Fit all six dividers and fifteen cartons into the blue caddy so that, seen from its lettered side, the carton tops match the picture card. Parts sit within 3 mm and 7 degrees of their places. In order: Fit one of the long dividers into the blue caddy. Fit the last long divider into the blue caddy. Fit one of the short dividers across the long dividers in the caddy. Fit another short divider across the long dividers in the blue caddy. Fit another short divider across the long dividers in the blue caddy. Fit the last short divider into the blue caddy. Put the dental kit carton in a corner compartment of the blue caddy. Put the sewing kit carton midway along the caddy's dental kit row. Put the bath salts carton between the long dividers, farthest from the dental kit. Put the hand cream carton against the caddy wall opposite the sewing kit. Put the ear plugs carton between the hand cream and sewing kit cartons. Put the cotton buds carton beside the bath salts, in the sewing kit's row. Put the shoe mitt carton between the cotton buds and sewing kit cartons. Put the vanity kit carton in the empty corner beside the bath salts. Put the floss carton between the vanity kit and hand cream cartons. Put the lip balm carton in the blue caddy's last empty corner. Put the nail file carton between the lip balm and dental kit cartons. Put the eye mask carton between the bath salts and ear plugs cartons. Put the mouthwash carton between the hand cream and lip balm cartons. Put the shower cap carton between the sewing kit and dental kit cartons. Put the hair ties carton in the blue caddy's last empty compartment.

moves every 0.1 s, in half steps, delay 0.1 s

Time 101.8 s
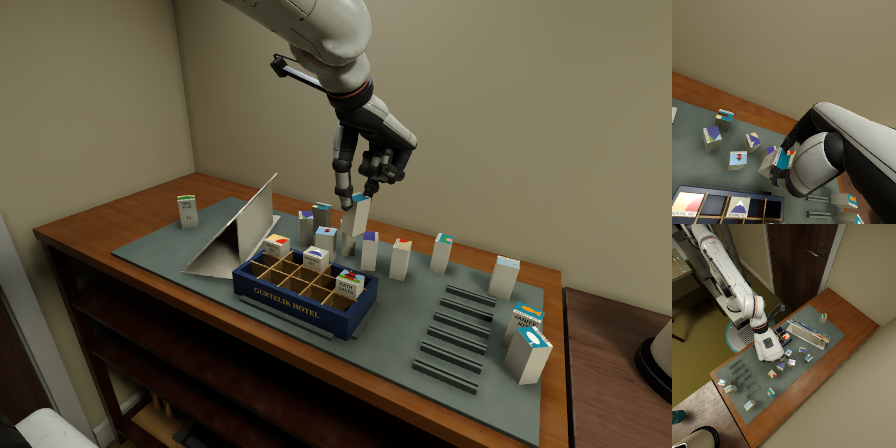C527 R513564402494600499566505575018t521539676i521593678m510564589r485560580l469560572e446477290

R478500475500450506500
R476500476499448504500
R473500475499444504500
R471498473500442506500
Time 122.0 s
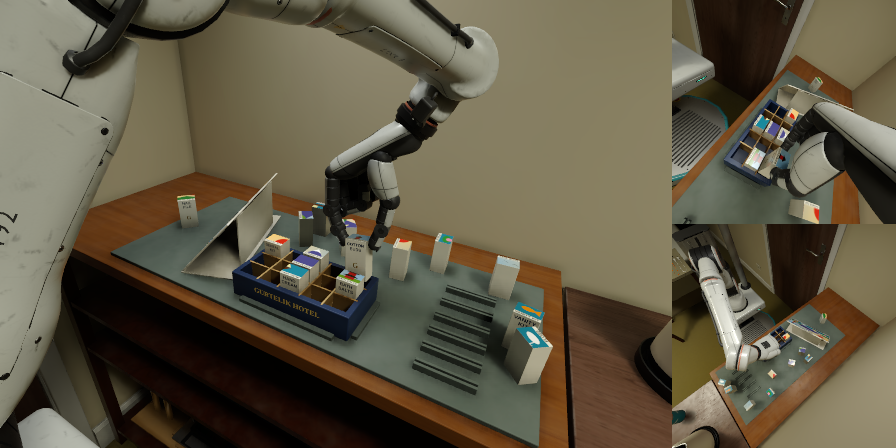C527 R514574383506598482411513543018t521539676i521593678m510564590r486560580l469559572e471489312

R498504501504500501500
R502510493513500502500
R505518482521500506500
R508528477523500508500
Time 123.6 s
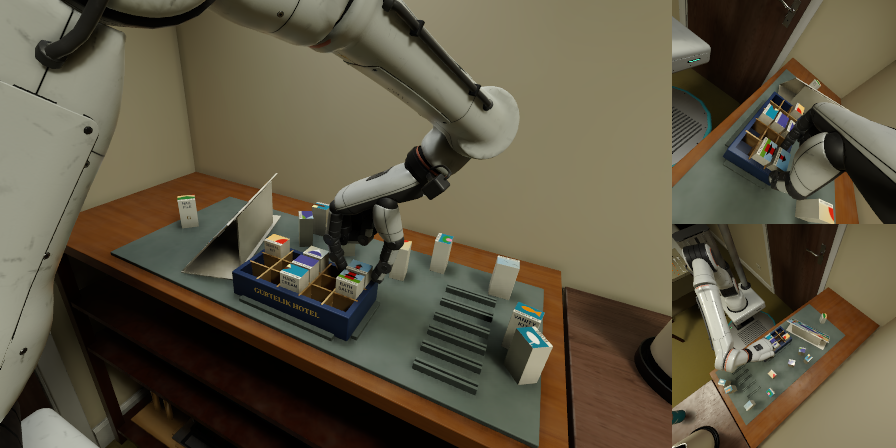C527 R515587380501600500410501544027t521533677i521599678m509563593r486559582l469558574e473488307

R499492498m500500503l501499505
R499478498m500500503r500499506l500500504
R506462500500502500500t501501500i500498500m500500503r500500503l501500502
R521450502500510500500r500500503l501500502
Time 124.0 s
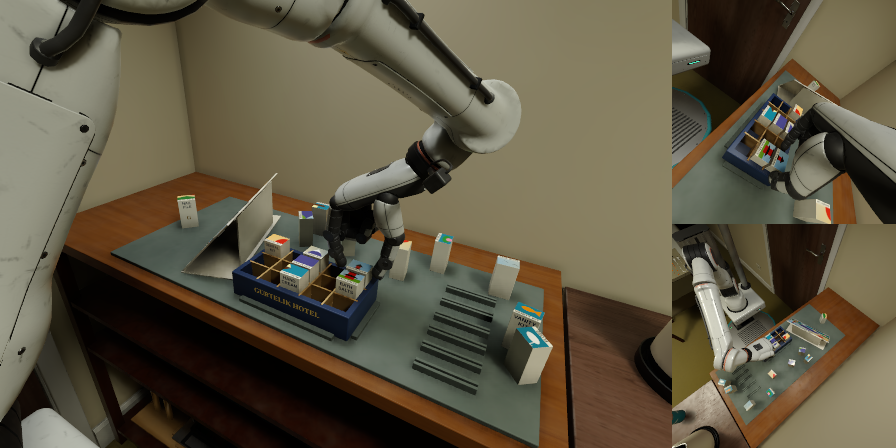C527 R515584380501600500410501544028t521533677i521601678m509562600r486557591l469557581e472487307

R545454505499522502500m500500503l501500502
R576474510497536503500m500500503l500500502
R601492515495548504500l500499502
R614500518497556503500m500500502
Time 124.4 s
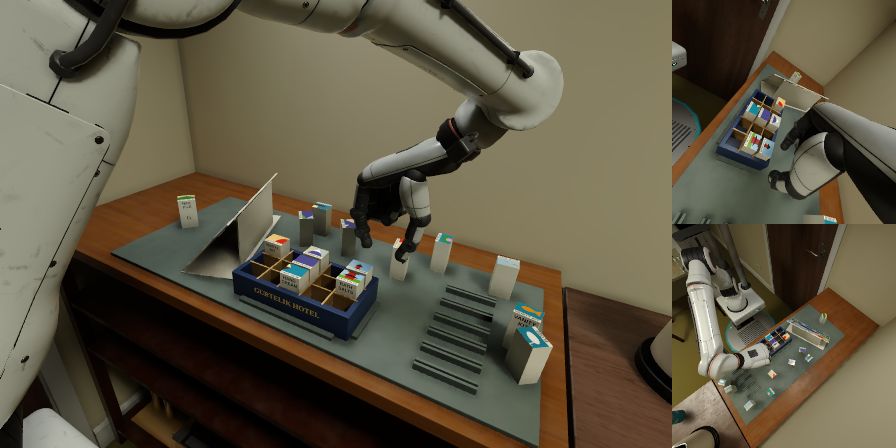C527 R524576381499600498418500558026t521534677i521600678m509562603r486557594l470556583e476489307

R618500518499558502500
R620500518499558502500
R618500518499558502500
R618500516501558502500
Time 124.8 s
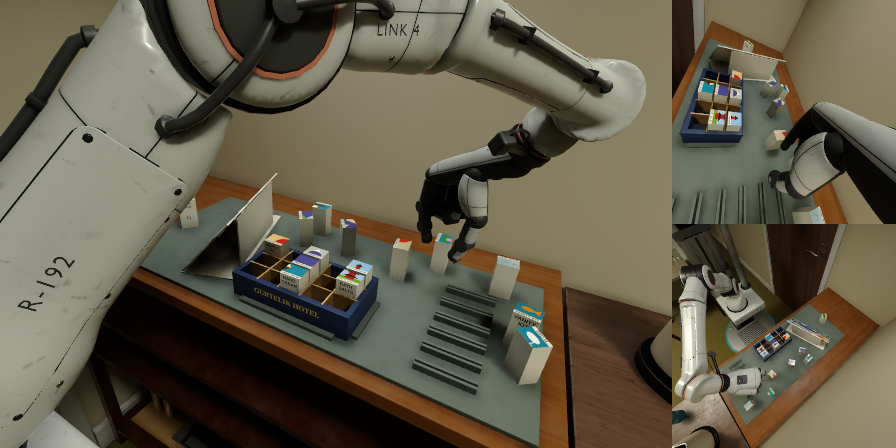C527 R549576386493600496449500586026t521534677i521600678m509562605r486557594l469555585e488497309

R618502516501556502500
R613510516502554501500
R598516514502548499500
R568518511501534498500
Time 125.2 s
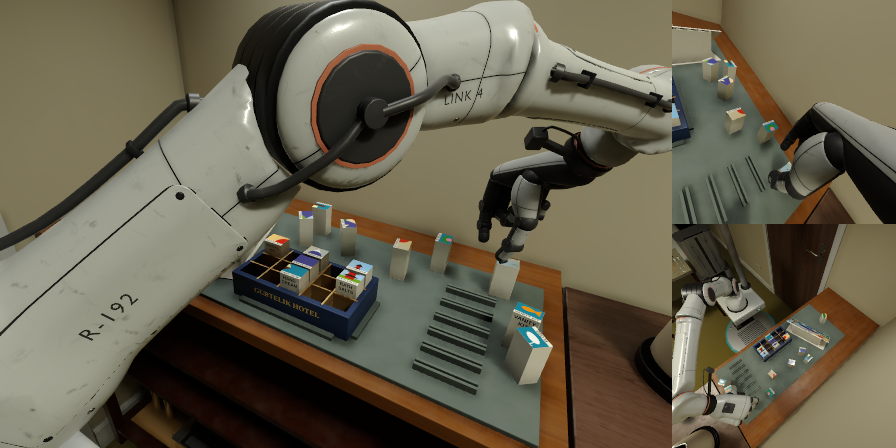C527 R577577390487599499493501600026t521534677i521600678m509562605r486557594l469555585e500509310

R538514507501520498500
R515506502
R504500499
hold
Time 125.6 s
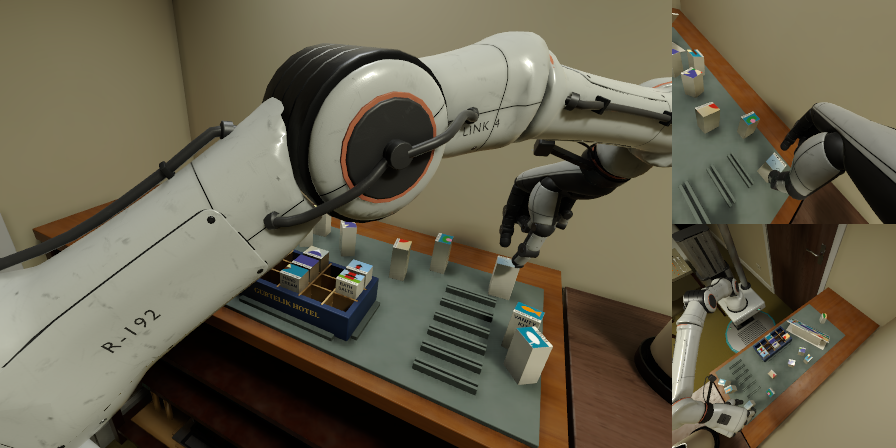C527 R584580391487599500506501600026t521534677i521600678m509562605r486557594l469555585e504514311

R498498501501500498500
hold
R498498499
R498502499
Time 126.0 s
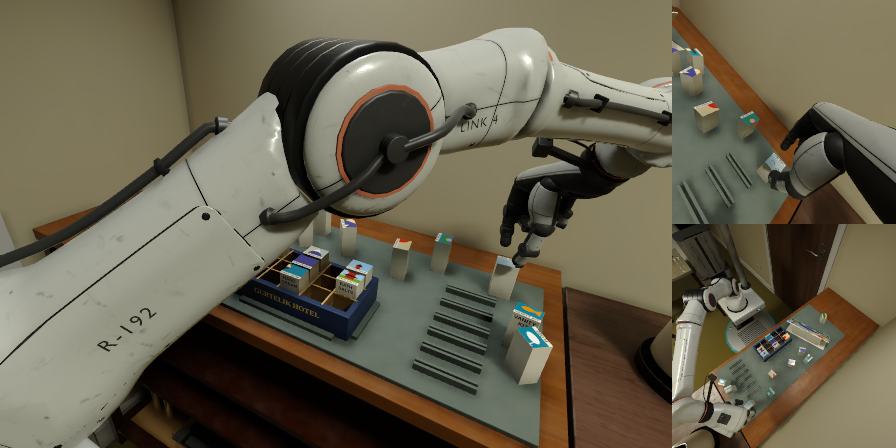C527 R584580392488599501506500600026t521534677i521600678m509562605r486557594l469555585e503513311

R498510499
R498520499
R498530499498500499500
R498530499i500498500
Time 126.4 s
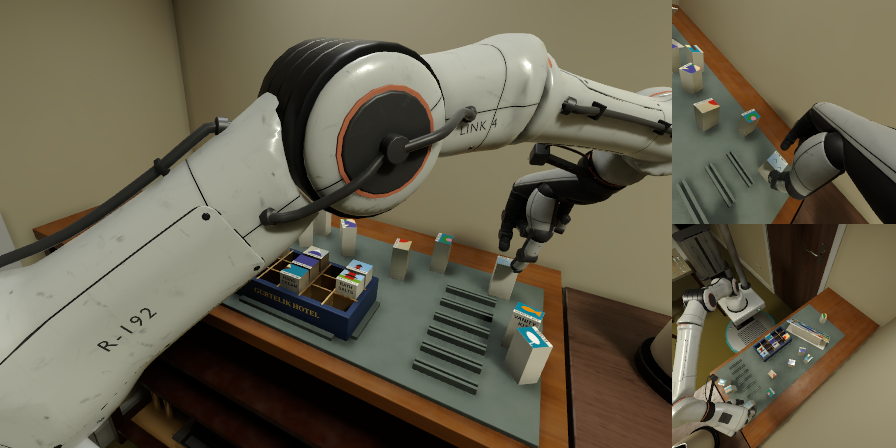C527 R584582392488599501506500600026t521534677i521600678m509562605r486557594l469555585e503513311

R498520499500500500500t500504499i500494499m500500499r500500499l501500499
R499508498t500501500i500497500m500500501r500500501l501500500
Rt500504500i500494500r500500501
Ri500495500m500500501r500500501
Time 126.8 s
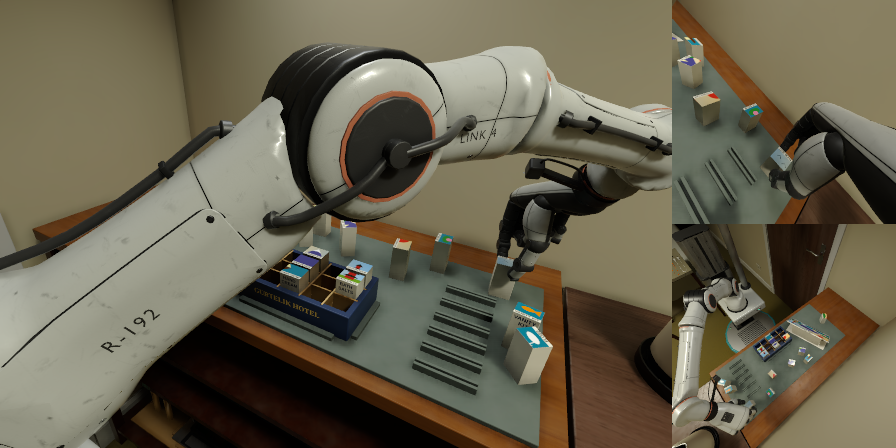C527 R584587391488599500506501600022t522536676i522596678m509561605r486557594l470555584e504514311

Rt500504500i500494499
Rt500504500i500496500
Rt500504500
Rt500499500i499500500
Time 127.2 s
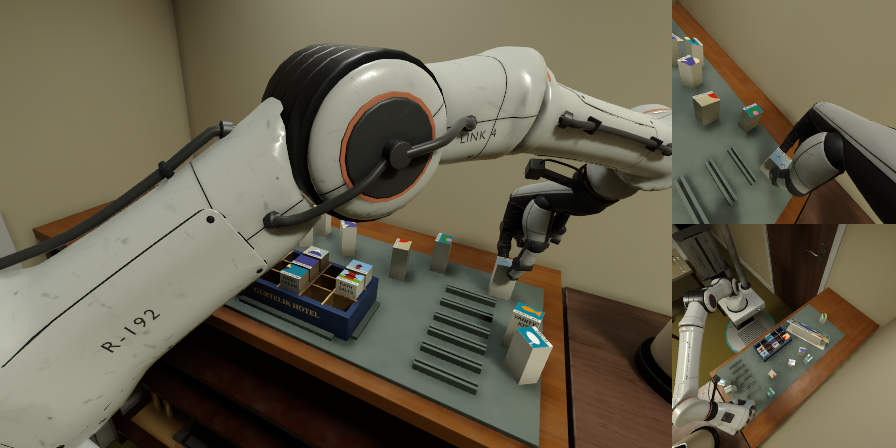C527 R584587391488599500506501600016t522539677i522591678m509561606r486557594l470555585e504514311

Rt500502499i500496498m500500499r500500499l500500499
Rt500506498i501492497m500500496r500500496l500500497
Rt500510498i501491498m500499495l501500496
R498492499t501509498m500500495r500500496l501501496
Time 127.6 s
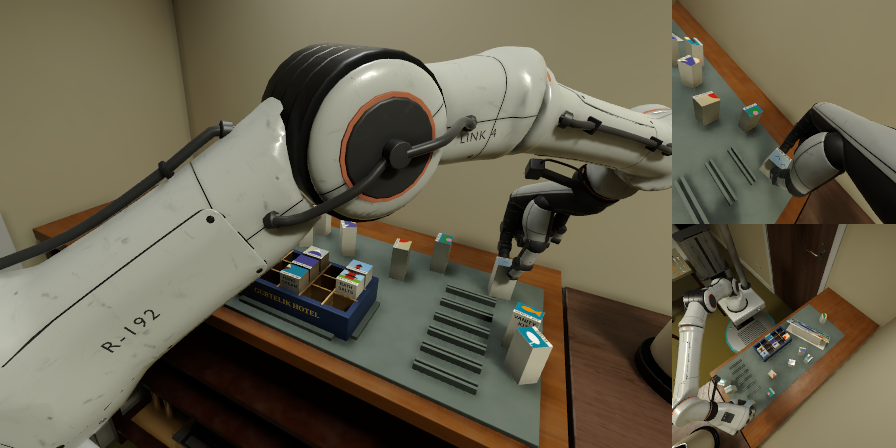C527 R584587391488599500506501600014t521540676i522589677m509562603r486557592l470555583e504514311

R498478499m500500495r500500496l501501496
R494456500500504500500t501509498i501492498m500500495r500500496
R489432497500510500500m500500496r500501496l500501497
R478420496500522500500m500500496r500501496l500501497
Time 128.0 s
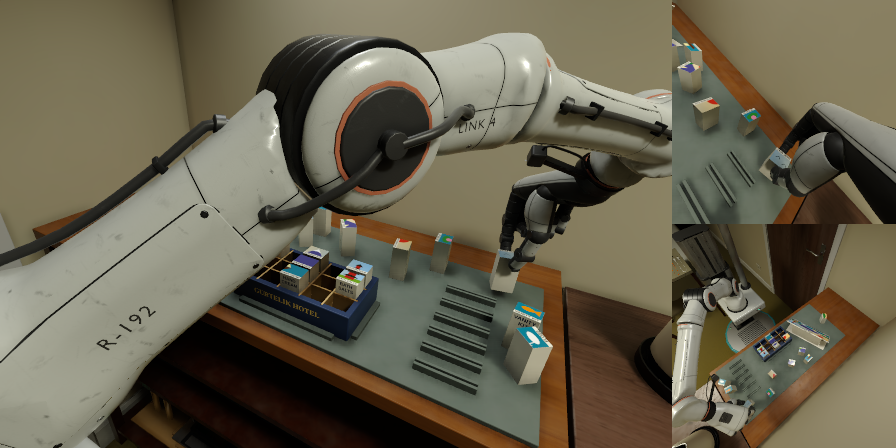C527 R584581391488599500508501600013t521541676i522589678m509562597r486557587l470557578e503513311

R465426496500536500500m500500496r500501496l500501497
R455438495501546502500t502509499m500500496r500501496l500501497
R448456495501554502500m500500496r499501497l500501497
R446478494499558502500
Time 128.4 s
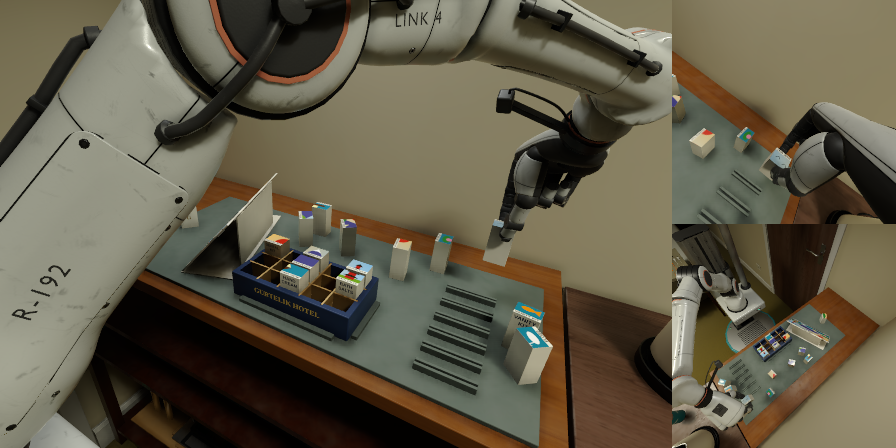C527 R576567391487599505537500593013t521541676i522589678m510562592r486558582l470558574e490497306

R446492494499558502500m500502498r499502498l500501498
R446496494501554502500t502507498i501494498m499502498
R450498494500548500500t502505499i501495499r500502499
R456498494500546500500m500500501l501500501
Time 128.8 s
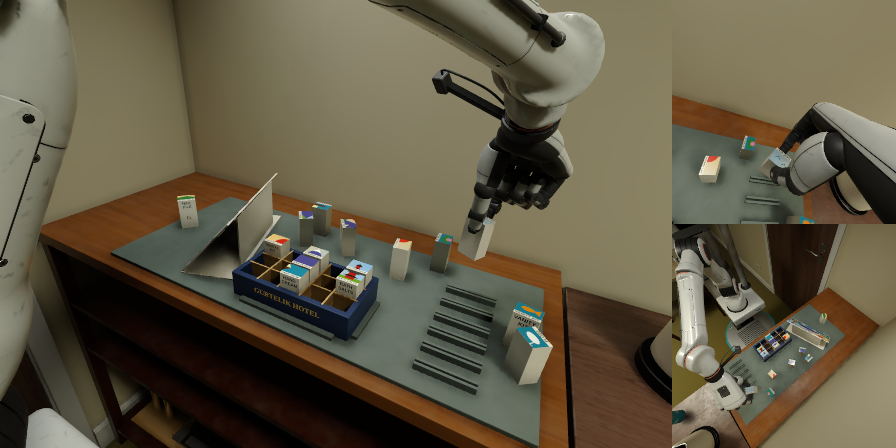C527 R566565390488599510569501573014t521541677i522589678m510563590r486559580l469559572e471484300

R459498496498542501500t501506498i501494498
R459500496499542502500m500500501
R460500498499542502500t501507498i501493498
R459500496499542502500t501509498i501491498
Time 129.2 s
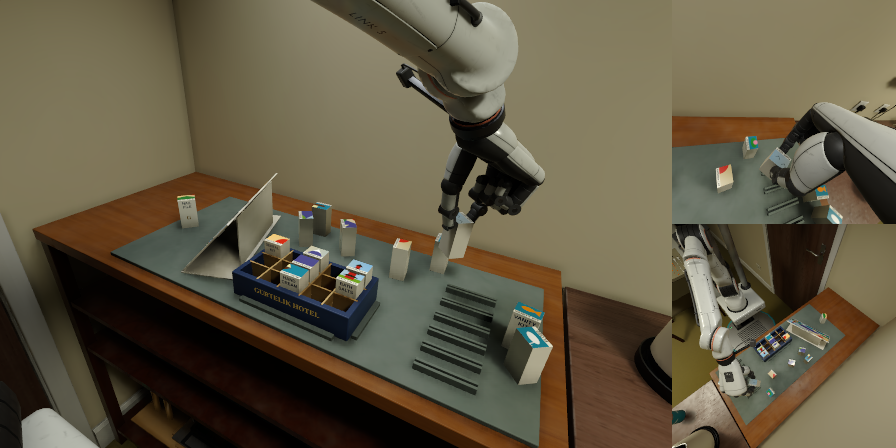C527 R557565389491598515589501545014t522541676i522589677m509563590r486560580l469559573e459480295

R457500496499544502500t501510498i501490498m500500499r500501499l500500499
R455500495498546501500
R452500494498550501500
R448500495501556502500
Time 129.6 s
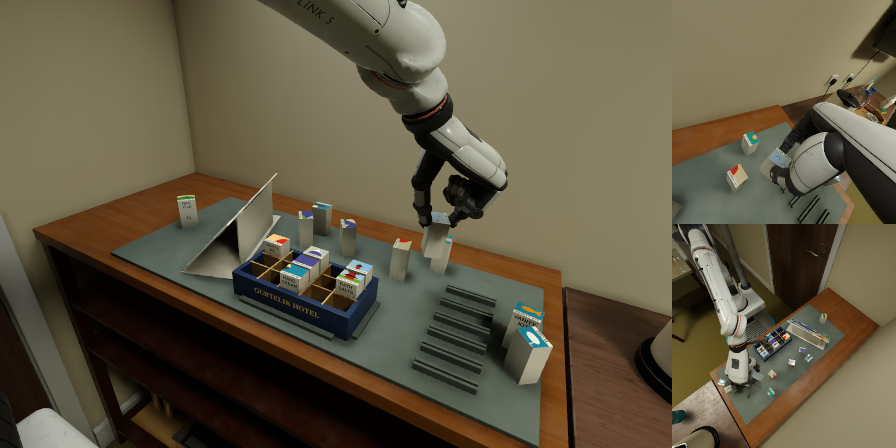C527 R549565388495598519599502513013t522541676i522589678m509564589r486561580l469559572e452478293

R444500496501562502500
R442500495501564502500
R442500495499562502500t501509498i501492498
R442502495499562502500
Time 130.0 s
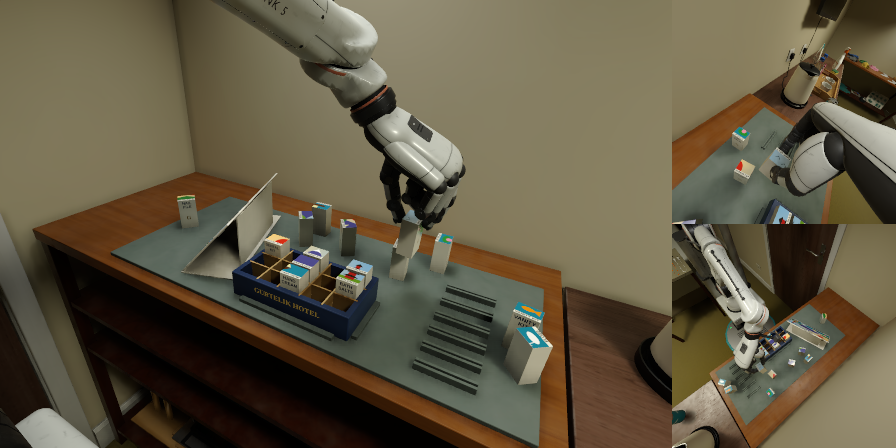C527 R536565387506597522593503463013t522541676i522589678m509563589r486561580l469559572e448478294

R442502495499564502500t501508498
R442502495501564502500t501508499
R443502497501562502500
R441502497501562502500
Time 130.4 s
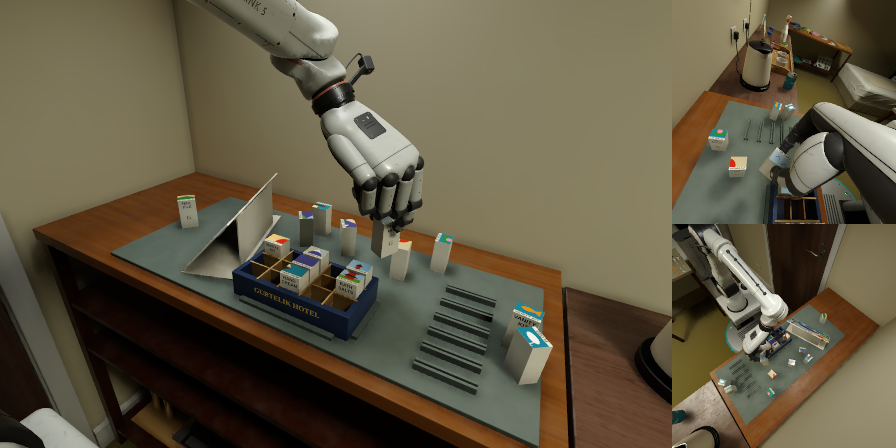C527 R524565386516597519565504424014t522541676i522589678m509563589r486561580l469559572e449479302

R443502497501564502500t502507498i501493498
R443502497501564502500t501506499i500495499m500500501l501500501
R443502497499562502500t501505499i500496499m500500502r500499502l501499502
R445502498498560501500m500499504r500499503l501499503
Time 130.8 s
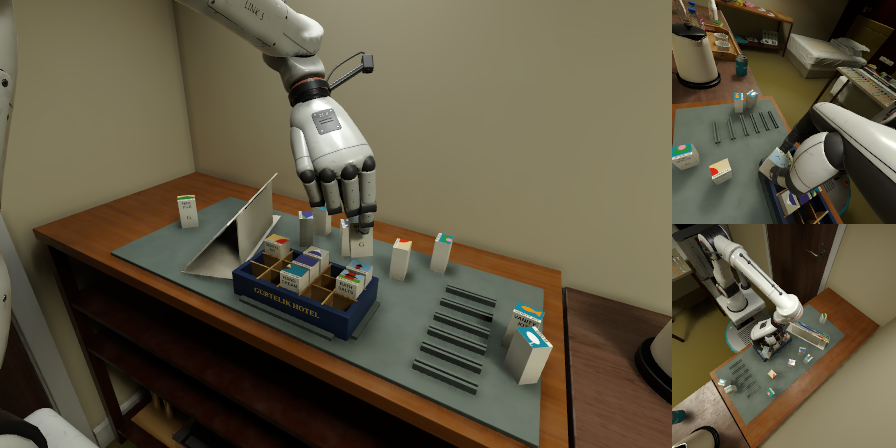C527 R512565385525596512524506403014t522541677i522589678m509563589r486561580l469559572e450483312

R453502498500552500500t501504499m500499504r500499503l501499503
R468502499501534502500t501503499i501496499m500499504r500499503l501499503
R482502497501520504500m500500504r500499503
R493500498l501499502
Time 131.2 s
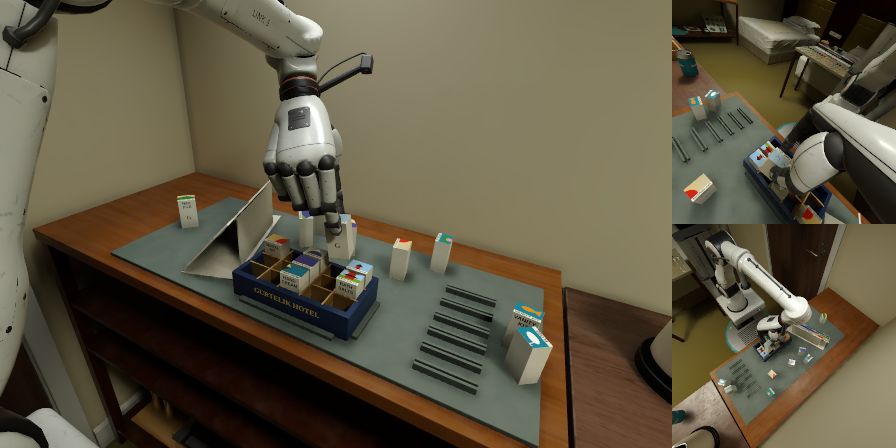C527 R504565384528596504493506400014t522541677i522590678m509562593r486560583l469558576e452486319

Rt500506499i500494499
Rt501508498i501492498m500501498r499501498l500501499
Rm500500496r499501496l500501497
R499498498500504500500t501507499i501493498m500500496
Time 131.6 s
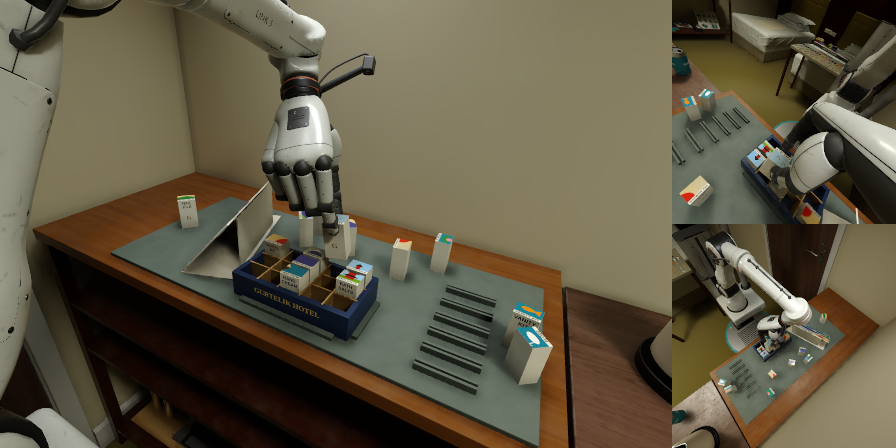C527 R503566384527596503489507401013t522541676i522589678m509563595r486559585l469558577e452487319

R498498499500512500500t501506499m500501497r500501497l500501498
R498498499500518500500i500494499
R498498499502522499500
R498506499502518499500t501505499i500495499m500500501r500500501
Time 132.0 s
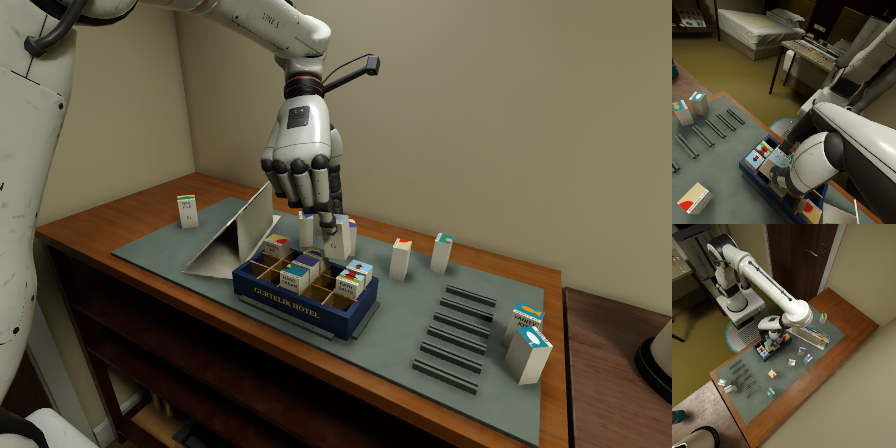C527 R502566384527596501479507402014t522541677i522589678m510564591r486560581l469559574e453488321

R498520499t501504499i501496499m500499502r500499502l501499502
R499530498500502500500t500503499i500497499m499499504r500499503l501499503
R499532498t500502499m499499505r500499504l501498504
R499528498t500502500i500498500m499499505r500499504l501499504
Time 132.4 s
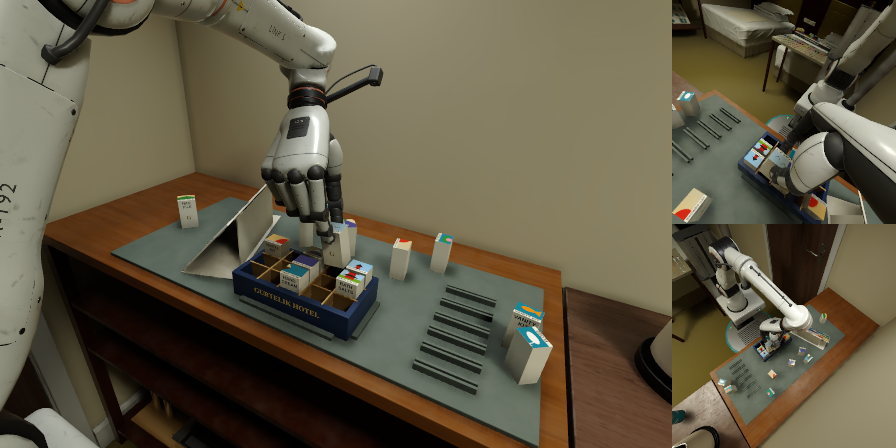C527 R502570385528596499473507404014t522541677i522590678m509563593r486560583l469558575e454489323

R501518496t501503500i501496499m500500504r500499503l501499503
R499508496t501506499i501493498m500500501r500499500l501500500
R497504497t500505499i500494498m500501499r500500498l500501498
R498506499499500504500
